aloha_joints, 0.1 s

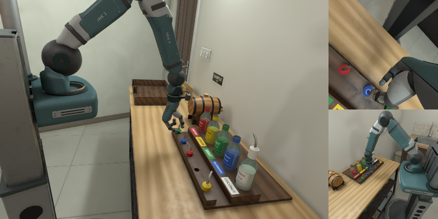R joints 11 39 118 23 -170, 493 -108 119, 56 -22 -80, -74 29 -60, 9, tips 15 30 124, 16 64 125, 6 43 74. Torso joints 781. Base. Camera -22 -701 540, 53 75 -39, 83 -55 8
[0.197, 0.678, 2.060, 0.405, -2.962, 0.09, 0.015, 0.030, 0.124, 0.016, 0.064, 0.125, 0.006, 0.043, 0.074, 0.781, 0.000, 0.000, 0.000]

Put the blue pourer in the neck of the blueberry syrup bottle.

[0.199, 0.692, 2.046, 0.405, -2.962, 0.09, 0.015, 0.030, 0.124, 0.015, 0.063, 0.126, 0.006, 0.043, 0.074, 0.781, 0.000, 0.000, -0.001]
